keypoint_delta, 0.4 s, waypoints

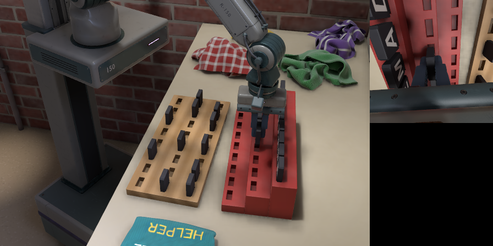R 166 703 866, 0 100 0, -98 0 18, 11. Base. Camera 821, -2 61 79, 100 3 0

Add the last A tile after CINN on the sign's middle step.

R500510500490500502511500498 B500500500
